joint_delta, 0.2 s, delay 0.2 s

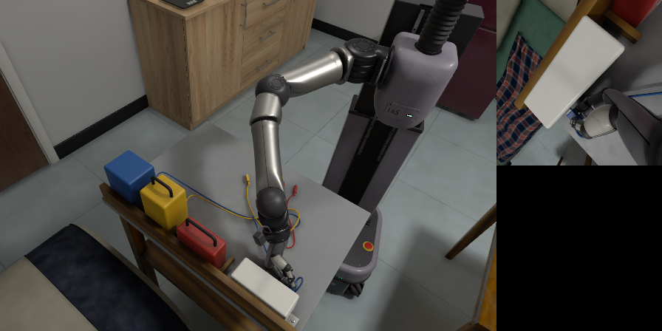R joints 84 46 72 72 113 33 -54, 641 -142 39, 49 82 -30, 6 -38 -92, 3, tips 11 35 101, 16 52 107, 1 49 108, -8 34 55. Torso joints 707. Base. Camera 992 -169 788, -65 -20 -73, -36 93 7

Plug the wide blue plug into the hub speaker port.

R495493508483508502487497t503510495i501494499m502495498r500500500 B500500500
